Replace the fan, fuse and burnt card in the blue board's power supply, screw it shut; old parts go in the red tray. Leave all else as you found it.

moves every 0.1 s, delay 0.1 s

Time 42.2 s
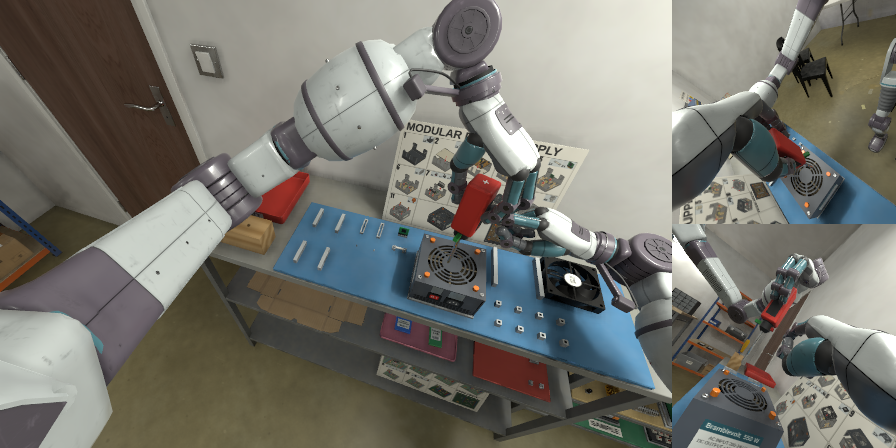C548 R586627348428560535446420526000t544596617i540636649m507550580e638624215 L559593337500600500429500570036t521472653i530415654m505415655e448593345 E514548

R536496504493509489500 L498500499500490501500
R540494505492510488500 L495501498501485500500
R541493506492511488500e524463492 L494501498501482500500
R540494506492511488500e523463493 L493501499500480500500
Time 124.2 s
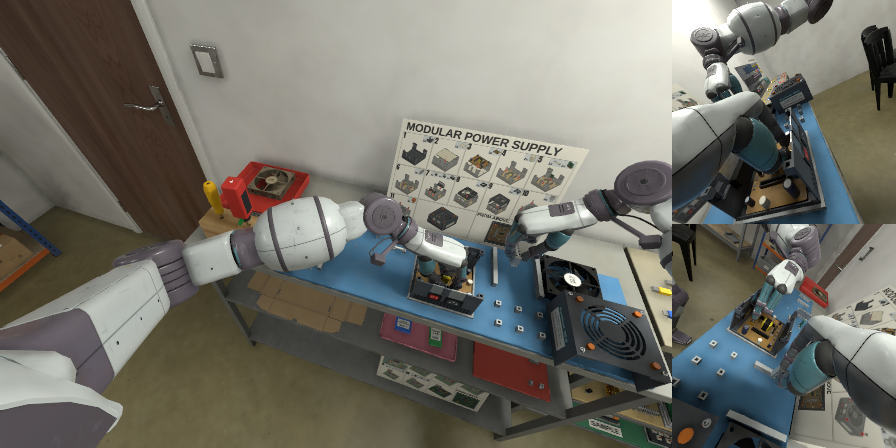C548 R611646351500600500406500534000t522545653i524575654m509556578e652596236 L565658336532593484408535518000t522456652i524430655m509446583e416623323 E514548

Rt500507498 Lm500500502
hold
L501500501m500500501
Li500501500
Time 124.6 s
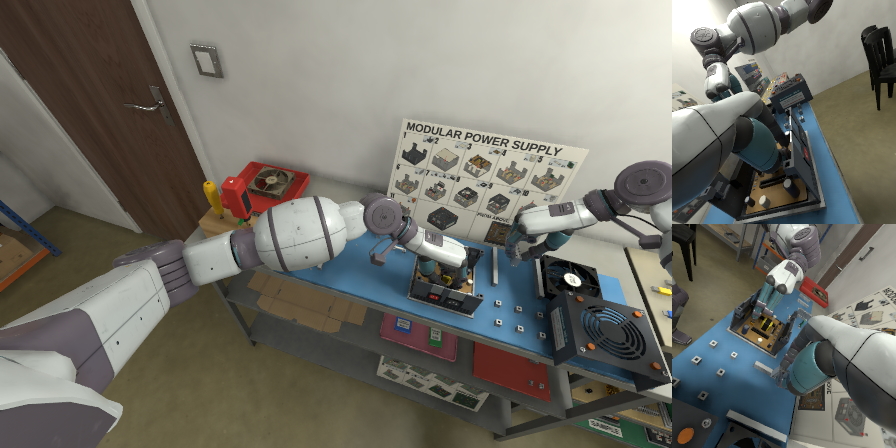C548 R611646351500600500406500534000t522545653i524575654m509556578e653596236 L565658336532593484408535518000t522455652i525430654m509445585e416623323 E514548

hold
hold
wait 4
Lt500501500i500501500
Lt500499500
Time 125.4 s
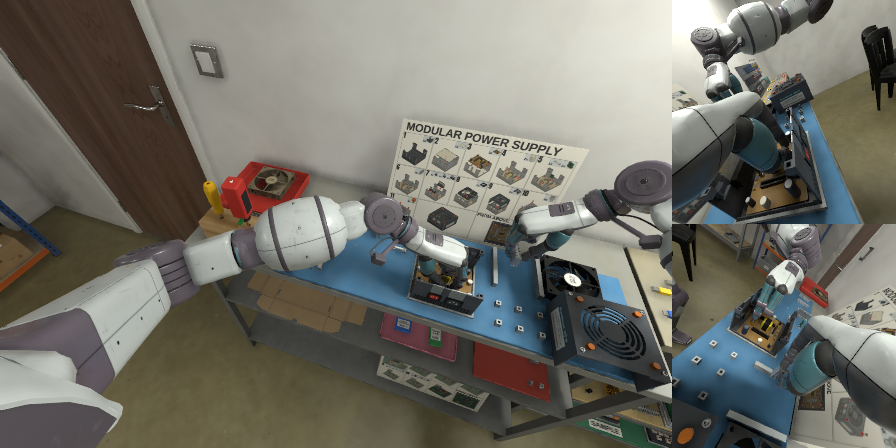C548 R611646351500600500406500534000t522545653i524575654m509556578e652596236 L565658336532593484408535518000t522455652i524430654m509445585e417623323 E514548

L500500501t500499500
Lt500499500m500500507
Lm500500504
Li500502500m500500501
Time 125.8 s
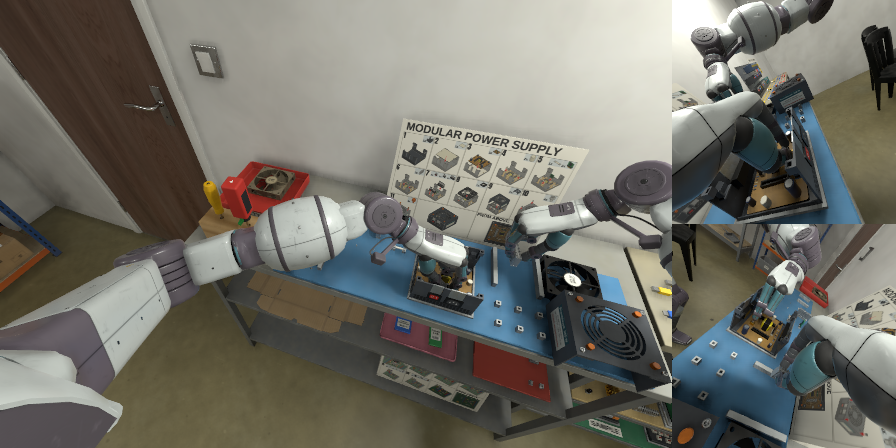C548 R611646351500600500406500534000t522545653i524575654m509556578e653596236 L565658337532593484408535518000t522455652i524431654m509446590e417623323 E514548

Lm500500497
Lt500499500m500500497
Lt500498500
hold
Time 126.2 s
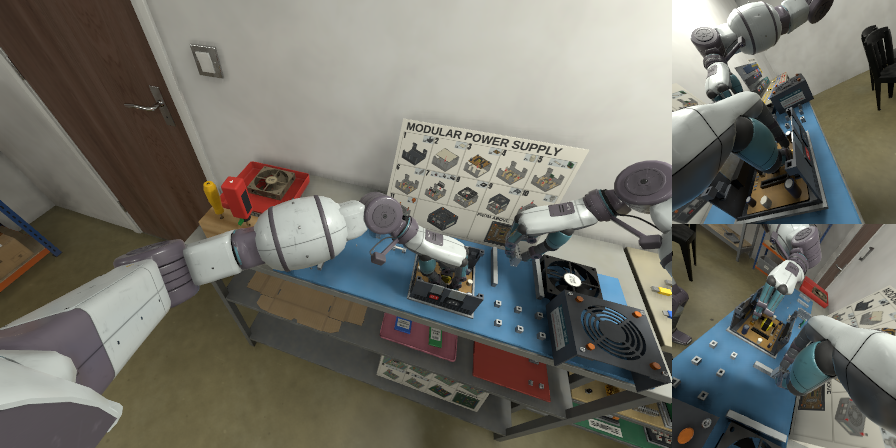C548 R611646351500600500406500534000t522545653i524575654m509556578e653596236 L565658337532593484408535518000t522455653i525431655m509445586e417623323 E514548

Li500502499m500500499
Lt500497499
Lt500499500i500501500
Lt500501500i500500501m500500501
Li500499500
L500501501t500501500
